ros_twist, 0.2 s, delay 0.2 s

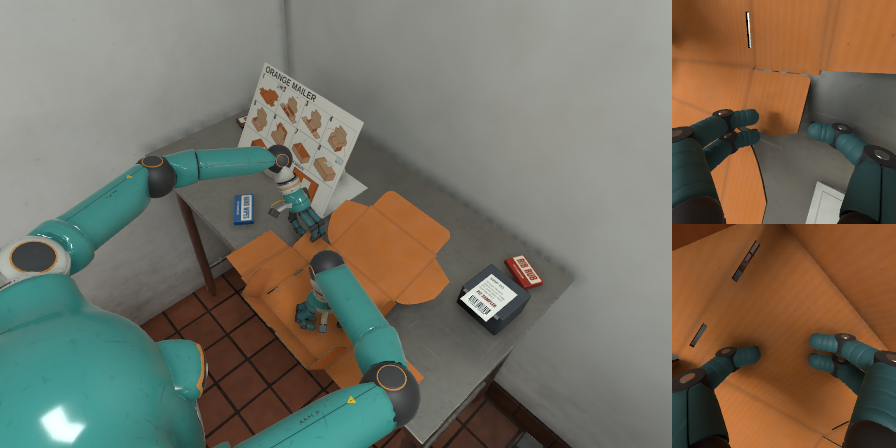R 475 -29 2, 0 1 -100, -71 71 1, 47, tips 0 -32 130, 12 32 130, -12 32 131. L 613 196 22, 0 -50 -87, 1 87 -50, 48, tips 0 33 129, 12 -32 131, -12 -32 131. Base. Camera 115 -438 972, 46 49 -74, 74 -67 2

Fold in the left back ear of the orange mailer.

right_twist: {linear: {x: 0.000, y: 0.000, z: 0.000}, angular: {x: 0.00, y: 0.00, z: 0.00}}
right_gripper: {position: 0.052}
right_thumb: {thumb_x: 0.000, thumb_y: 0.000, thumb_z: 0.000}
right_index: {index_x: 0.000, index_y: 0.000, index_z: 0.000}
right_middle: {middle_x: 0.000, middle_y: 0.000, middle_z: 0.000}
left_twist: {linear: {x: -0.031, y: -0.068, z: 0.052}, angular: {x: 0.07, y: 0.01, z: 0.01}}
left_gripper: {position: 0.048}
left_thumb: {thumb_x: 0.000, thumb_y: 0.005, thumb_z: 0.004}
left_index: {index_x: 0.000, index_y: 0.000, index_z: 0.000}
left_middle: {middle_x: 0.000, middle_y: 0.000, middle_z: 0.000}
cmd_vel: {linear: {x: 0.000, y: 0.000}, angular: {z: 0.00}}
